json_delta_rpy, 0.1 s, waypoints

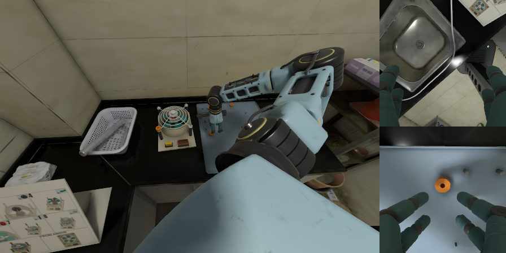R 294 -481 73, -10 -10 -99, 73 -68 0, 37, tips 18 -26 131, 19 27 131, -19 26 131, -19 -26 131. L 230 391 369, 0 0 -100, 0 -100 0, 112, tips 19 66 131, 19 -66 131, -19 -66 131, -19 66 131. Base. Head -48 51. Camera 101 -57 638, 42 -46 -78, -74 -67 0

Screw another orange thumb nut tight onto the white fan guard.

{"right": {"position": {"x": -2.6, "y": -3.0, "z": -13.5}, "rotation": {"roll": -0.4, "pitch": 0.3, "yaw": 0.3}, "index": {"index_x": 0.0, "index_y": -0.1, "index_z": 0.0}, "middle": {"middle_x": 0.0, "middle_y": 0.2, "middle_z": 0.0}, "ring": {"ring_x": 0.0, "ring_y": 0.0, "ring_z": -0.2}}, "left": {"position": {"x": 0.5, "y": 1.1, "z": -0.5}}, "base": {"forward": 0.1, "left": 0.0, "turn_left": 0.0}, "head": {"pan": 0.4, "tilt": 0.0}}
